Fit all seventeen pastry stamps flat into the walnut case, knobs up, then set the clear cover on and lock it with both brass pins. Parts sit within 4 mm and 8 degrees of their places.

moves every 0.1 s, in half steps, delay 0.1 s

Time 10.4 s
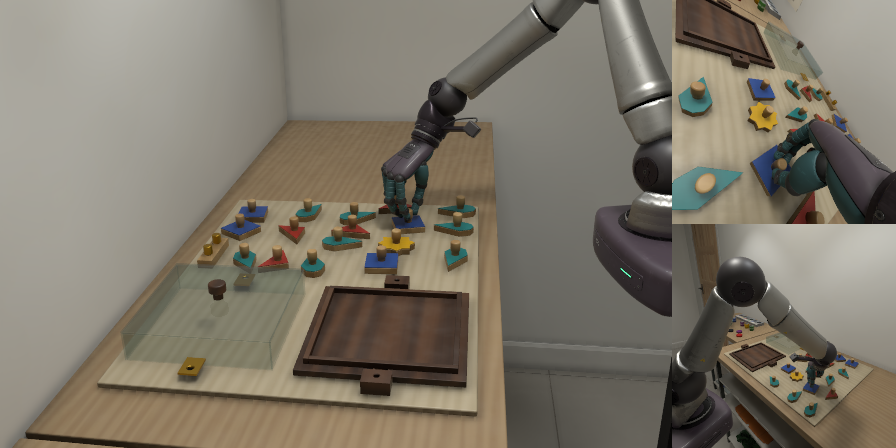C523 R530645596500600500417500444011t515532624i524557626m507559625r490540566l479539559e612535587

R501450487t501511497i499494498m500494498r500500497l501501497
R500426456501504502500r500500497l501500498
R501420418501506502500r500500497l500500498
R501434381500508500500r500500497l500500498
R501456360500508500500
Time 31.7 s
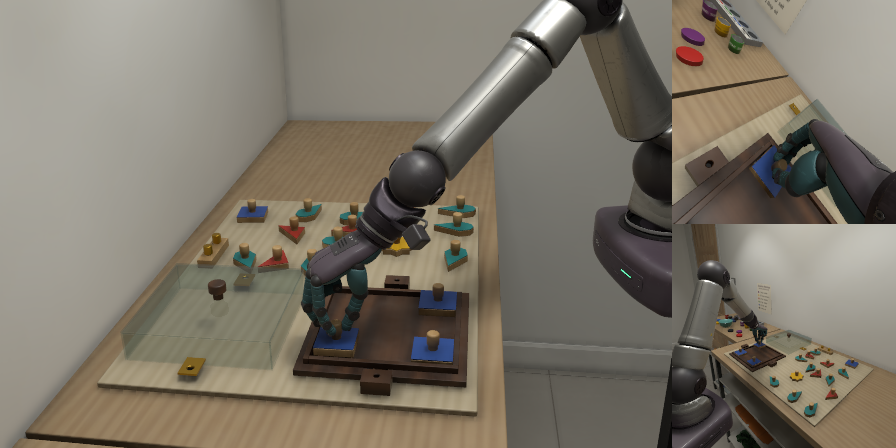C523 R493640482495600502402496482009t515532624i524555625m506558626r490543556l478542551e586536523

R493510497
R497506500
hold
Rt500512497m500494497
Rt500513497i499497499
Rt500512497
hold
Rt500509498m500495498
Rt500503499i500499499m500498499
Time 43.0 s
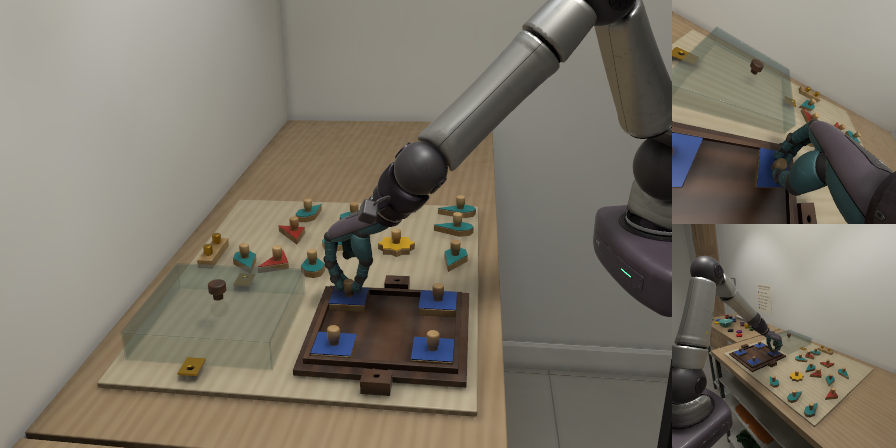C523 R499642517497600499416498555012t515531625i524558626m506559625r490542556l478542551e591533522

R503450522498496501500t500490499i500513499r500497503l501498505
R504442564500488500500t500494499i500508499r500499506l500499503
R506450611499482498500t500499500r500500504l501498503
R506466646500476497500m500501500r500499503l501498503
R507478657502474499500r500500502
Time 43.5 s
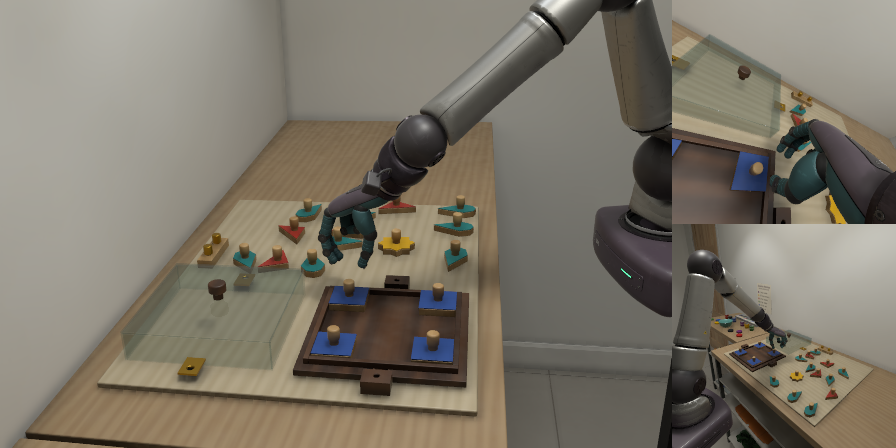C523 R499633527498600499413498550033t515522624i524571625m506570625r490540561l478540555e596529530

R508490659502474499500r500500502l500500502
R509496658502474499500r500500502l500500502
R506498660500472500500r500500502e507504603
R507502662502472499500l500500501e506512609
R507512655503474500500r500501501l500501501e504522615
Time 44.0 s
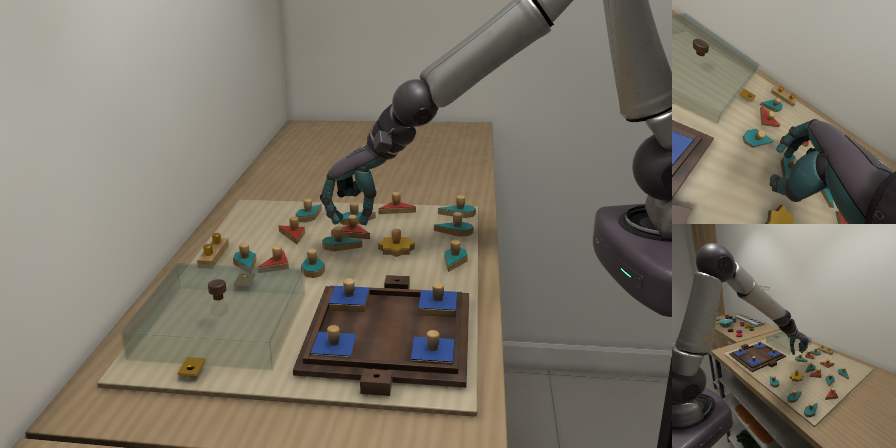C523 R501631562500600499405500531032t515523625i524571625m506570625r490540565l479538559e600527551

R508524639503476500500
R507534603501482502500
R506538567500490500500
R503530532
hold
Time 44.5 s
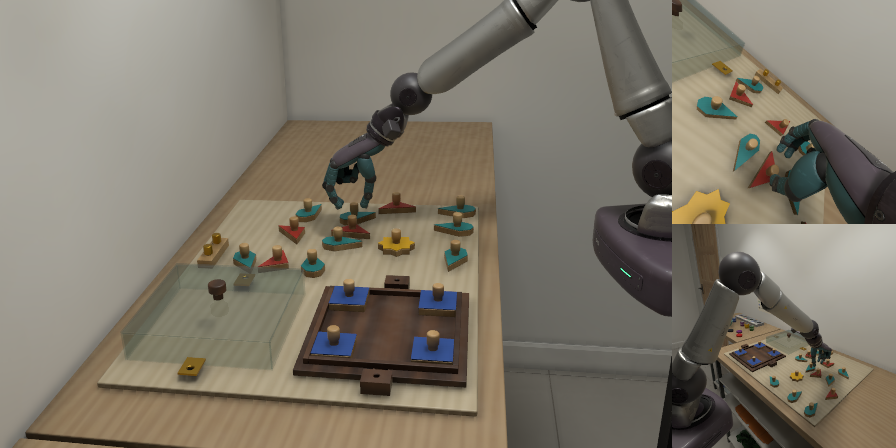C523 R502637589500600500401500516032t515523625i524571625m506570625r490541566l478539560e600533574

hold
hold
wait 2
R503500498
R502500496
hold
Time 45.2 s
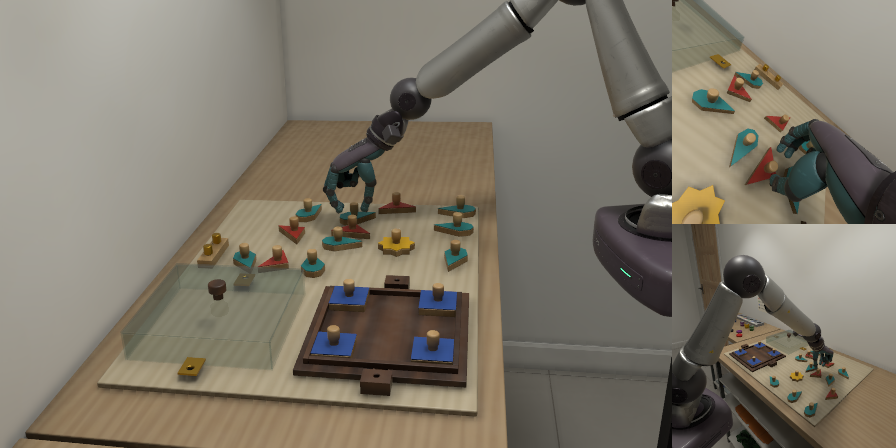C523 R502639591500600500401500515032t515523625i524571625m506570625r490541566l478539560e600534576

hold
hold
R503512500t500506500i500497501m500495500
R503528500i500496501
R502534499t500506500i499495500m500495500
R502528499t500505500i499493500m500495500
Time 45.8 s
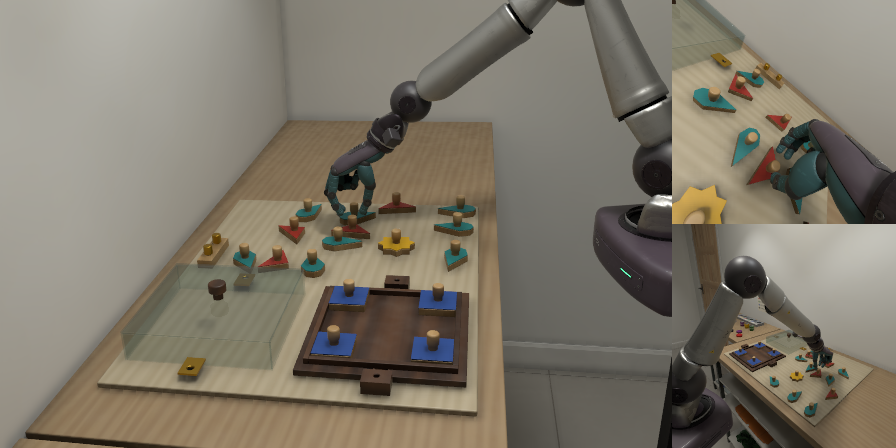C523 R502641591500600500401500515025t515527625i524568626m506567625r490541566l478539560e598534576

R503516500t500505500i500493500m500495500
Rt500505500i500494500m500495500
Rt500505500i500493500m500495500
Rt500501500i500497500m500495500
Rt500504499i500497499m500499499
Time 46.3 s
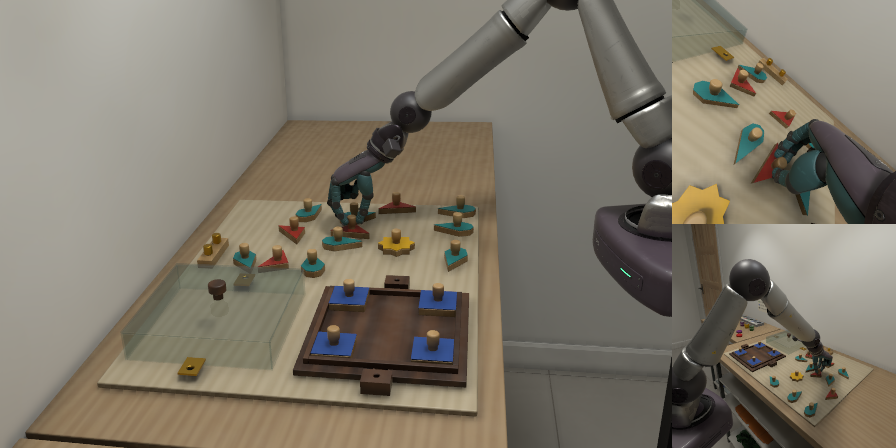C523 R502645591500600500401500515012t515533625i524560626m506560626r490541566l478539560e597536577

Rt501509497i499496498m500498498r500500498l501500498
Rt501514495i499495497m500496497r500500497
R502494499i499494498r500500497l501500497
R502474499t501512496i499493498m500494498r500500497
R503450493500498500500i498493498r500500497l500500498
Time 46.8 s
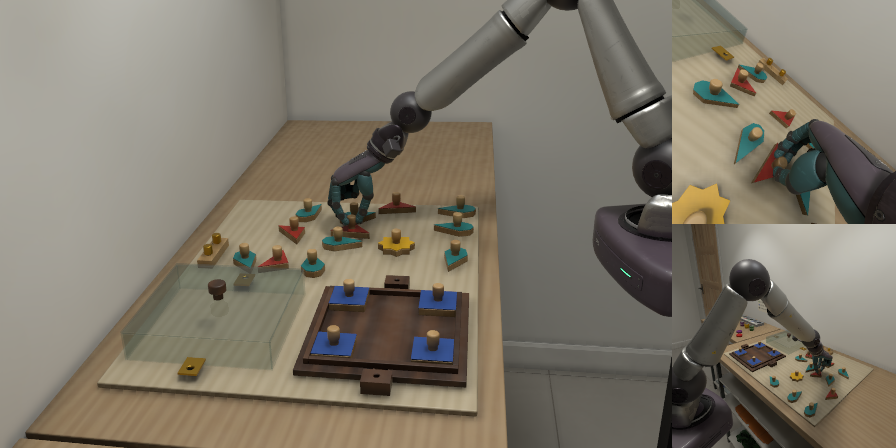C523 R502645591500600500401500515009t515535624i524559625m506560625r490541563l479539557e597536577

R504424468501496502500r500500497l500500498
R507410434500494500500
R509424395500492500500r500500497l500501498
R512450371500492500500
R513476356500490500500r500501497l500501498
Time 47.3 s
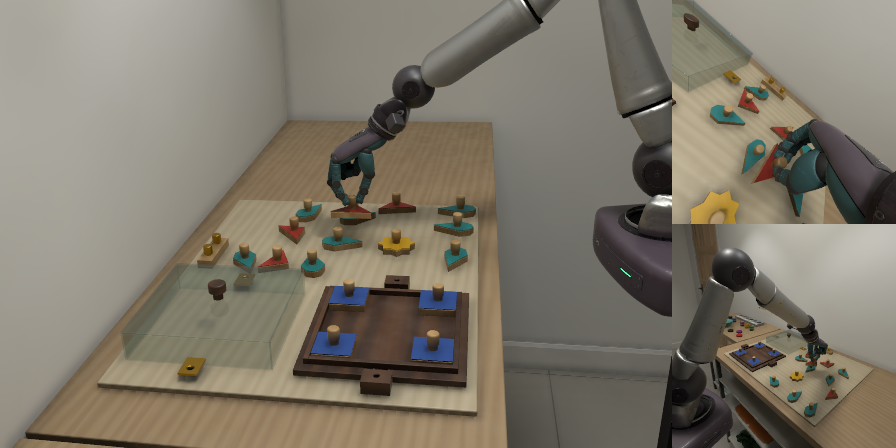C523 R503630581500600500401500512009t515535624i524559626m507560625r490540559l479540554e604529569

R512488351500490500500
R515496352500490500500
R515498352500490500500r499501499l500501499
R515498352498488501500
R512498351498488501500
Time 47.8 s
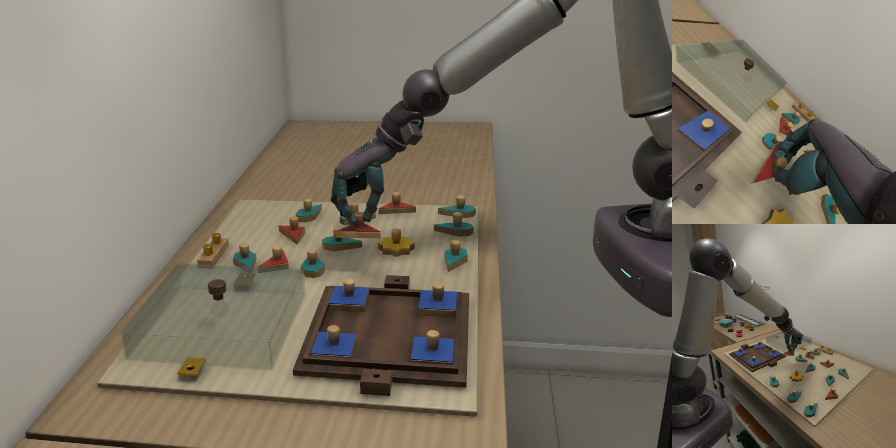C523 R505627548500600500400500504009t515535624i524559626m507560625r490541557l478541552e606525552

R513500353500490500500
R514500350500490500500
R514498350500490500500
R512500351498488501500
R513504353498490501500e481512450
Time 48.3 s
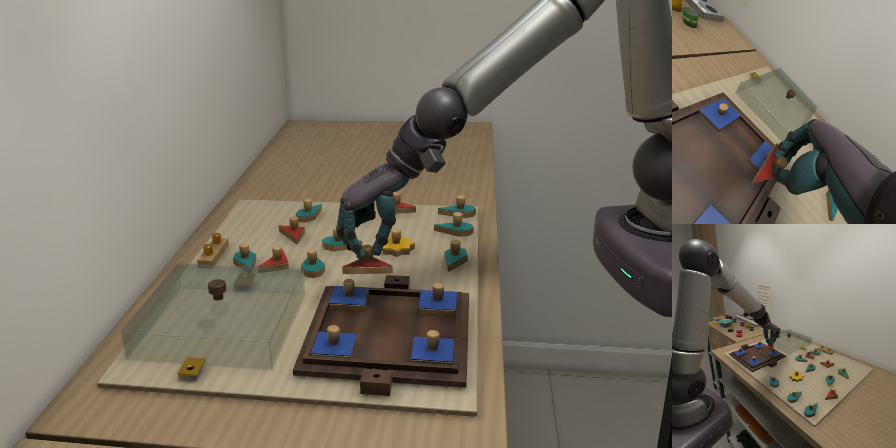C523 R507627514500600500400500496009t515535624i524559626m507560625r490542556l478542552e605525538

R514510357498490501500
R513526370500490500500
R511538391500492500500
R507546431
R504544465498498501500
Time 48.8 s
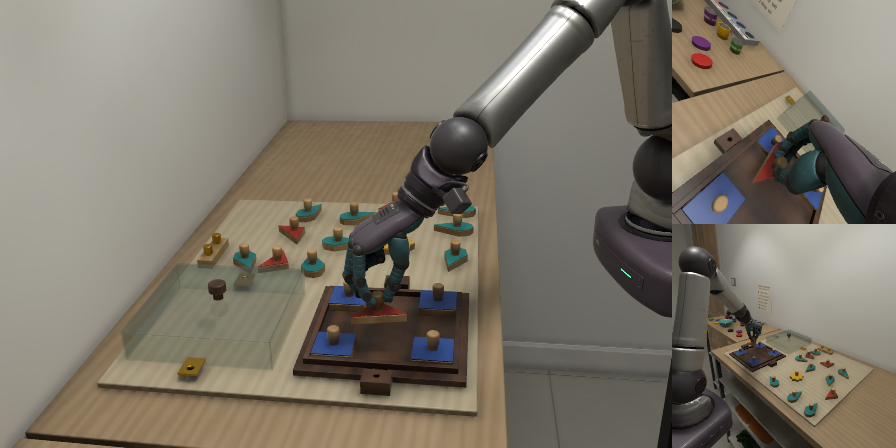C523 R509631483499600500401500488009t515535624i524559626m507560625r490542556l478542551e599528525

R503530490
hold
hold
hold
hold
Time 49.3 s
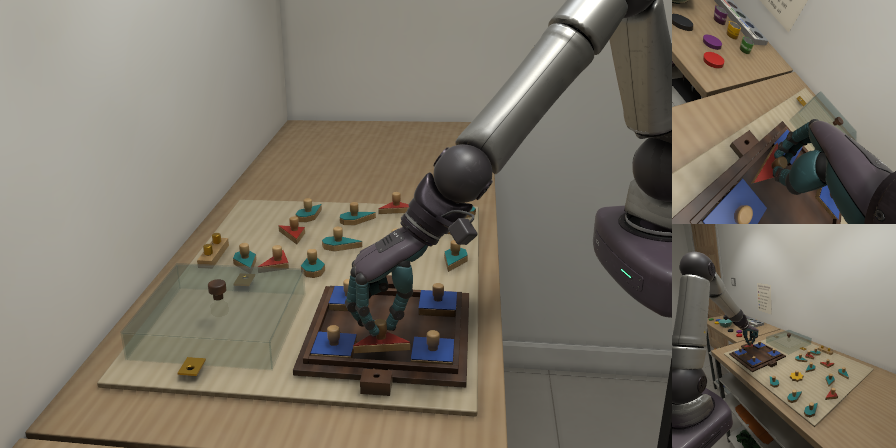C523 R509638478499600500401499488009t515535624i524559626m507560625r490542556l478542551e597531520

hold
hold
R501498504
hold
Rt502511497m499493497r500501499l500500499
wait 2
R504502502500502503500
R506506501500502507500
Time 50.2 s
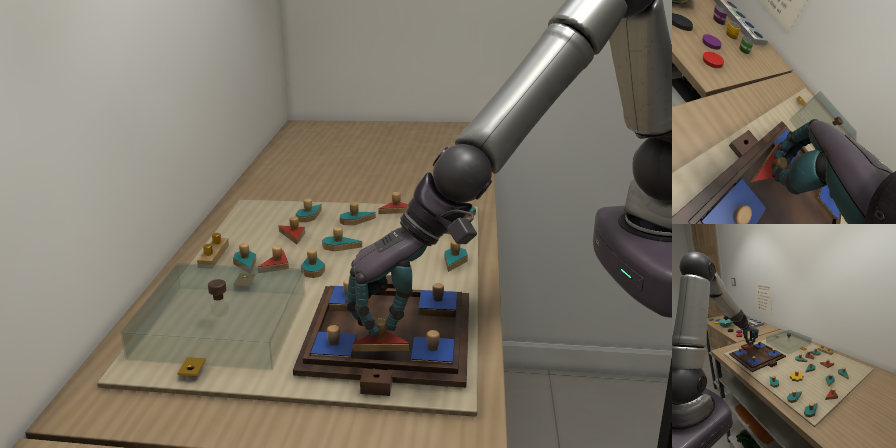C523 R509638478499600500401499488009t516534624i524559626m506559625r490543555l478542551e597531520

R506512501
R504516499501504504500
R501518494500516500500
R501516487500526500500
R501510487500526500500
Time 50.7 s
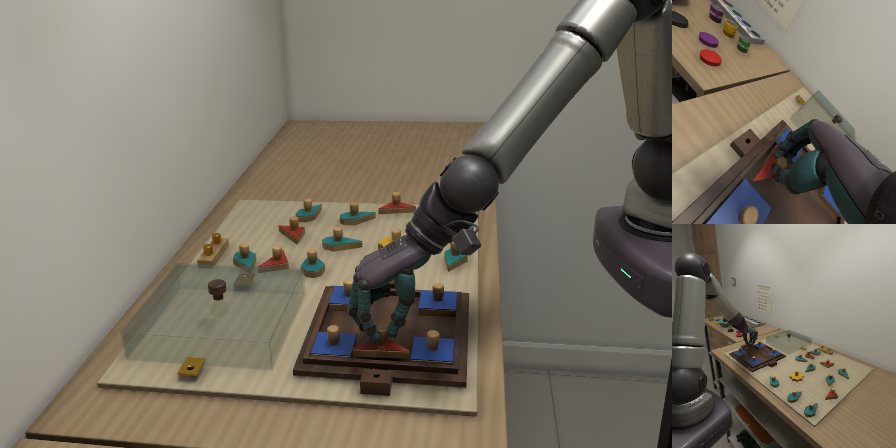C523 R510641478496600500400496492009t516534624i524559626m506558625r490543555l478542551e598532514

R503506493501518502500
R502502499
hold
hold
hold
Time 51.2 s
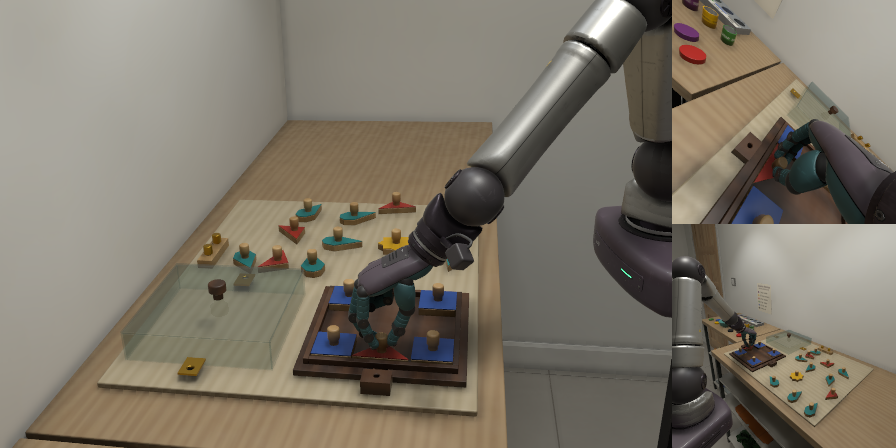C523 R510642476496600501400495504009t515534624i524559626m506559625r490543555l478542551e599534509

R503500500t500506499i500496499m500497499
Rt501500500i500500501m500499500
R503498500t500498500i500502500m500502500
R501494502t500496500i500504500m500504500
R502474506t500490499i500512499m500511499r500499502l500499501
R497454517m500511500r500498506l501498505
R485442555t500494500i500507500m500507500r500499505l501499504
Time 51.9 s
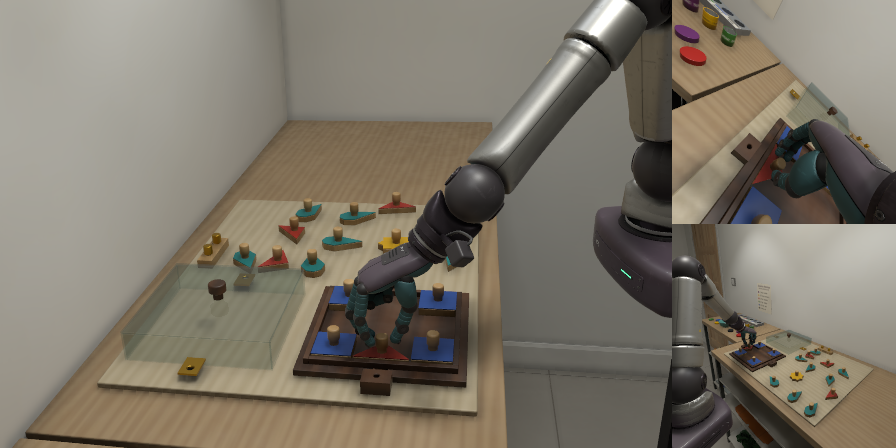C523 R510640476496600501400496504025t515527624i524567626m506567625r490542557l478541551e600533509

R471448594499500498500i500501500r500499503l501498504
R461462628r500499505l501499504
R457476639499500498500l501499504
R455488643r500500504
R454494646
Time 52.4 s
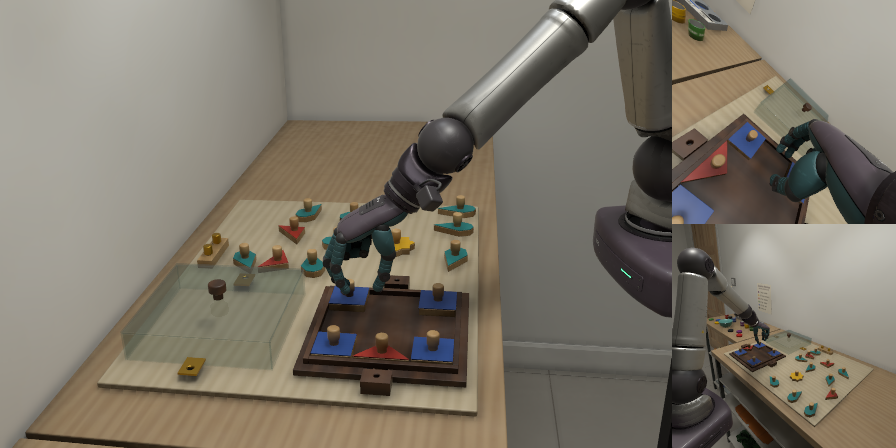C523 R502631499497600501400497504033t515523625i524570626m506571625r490540565l479539559e600529524

R455498647499502498500
R455498647
R455498647
R455498647500500500500
R455498647502500499500
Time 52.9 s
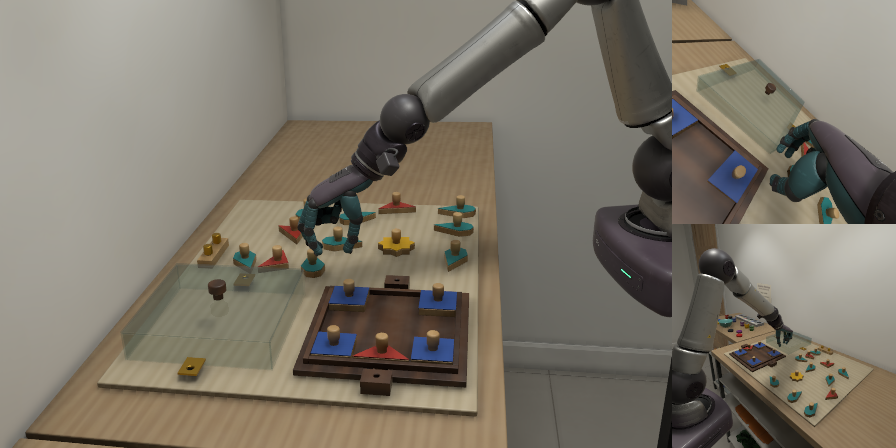C523 R492631532498600500400498505033t515523625i524570626m506571625r490540566l479539559e594529542

R455498647
R455498647e475534603
R457500646499500498500
R457502646
R456506642
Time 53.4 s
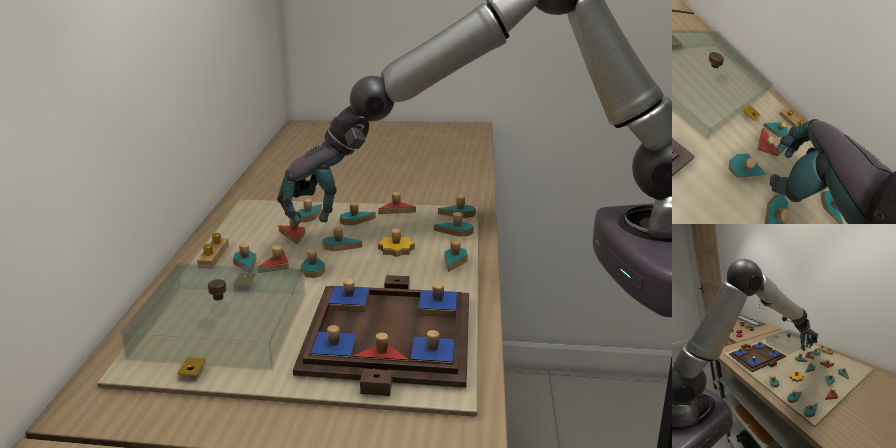C523 R482631565499600500400499505032t515523625i524570626m506571625r490540566l479539559e588535564

R461516631500502500500
R465526613
R476534581
R488536548500500500500
R495526521
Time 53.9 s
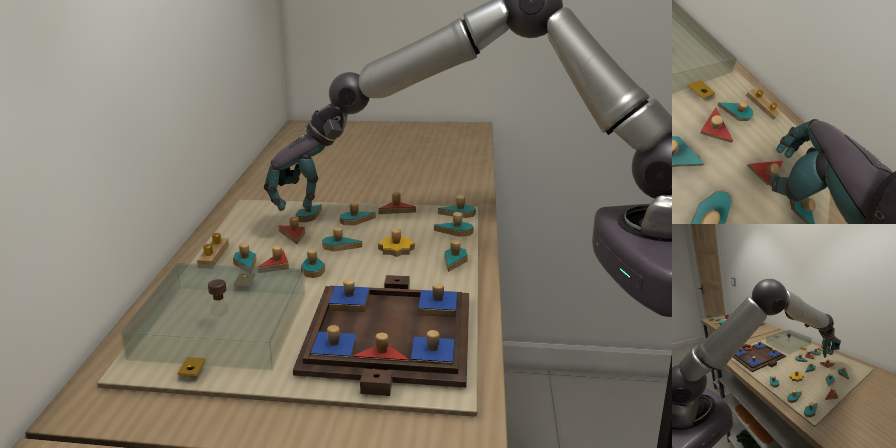C523 R474636590500600500400500506032t515523625i524570626m506571625r490540566l479539559e583547581

hold
hold
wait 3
R503498498
R502498496
hold
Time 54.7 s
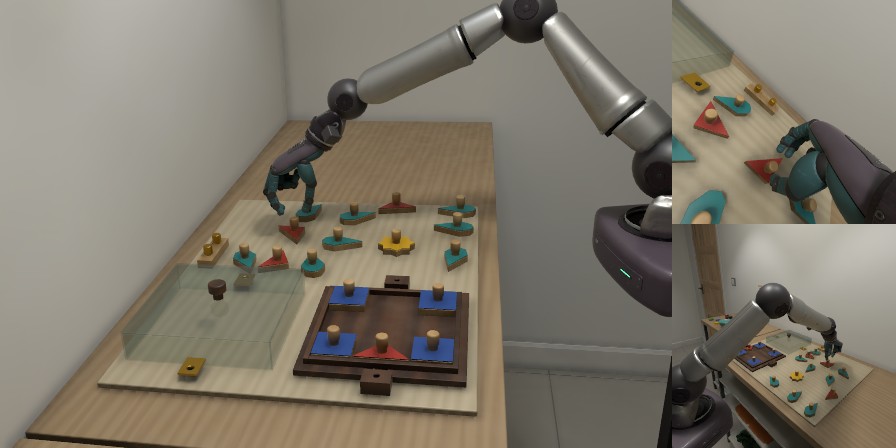C523 R474639592500600500400500505032t515523625i524570626m506571625r490540566l479539559e581550583

hold
hold
R504514499t500506500i500494500m501495500
R504528499
R503534498t500506500i500494500m500495500
R502528499t500505500i500494500m500495500
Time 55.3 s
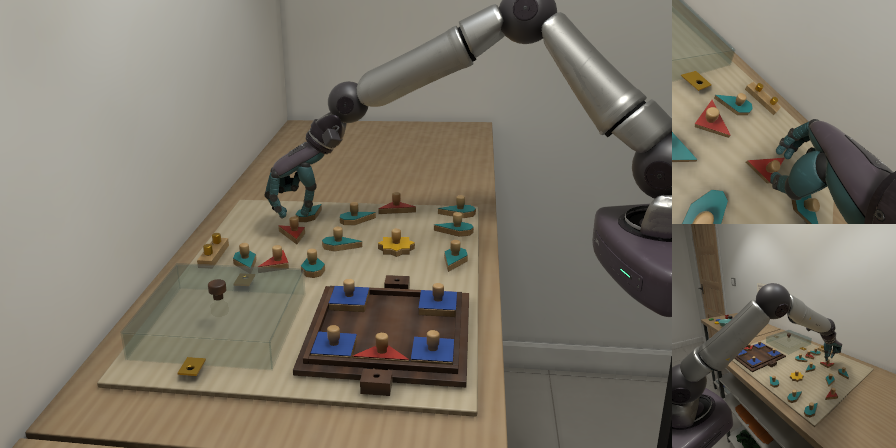C523 R474640592500600500400500505027t515526625i524567626m506568625r490540566l479539559e581550583

R502516499t500504500i500494500m500495500
R502506499t500505500i500494500m500495500
Rt500505500i500494500m500495500
Rt500501500i500498500m500495500
Rt500504499i499497499m500499500
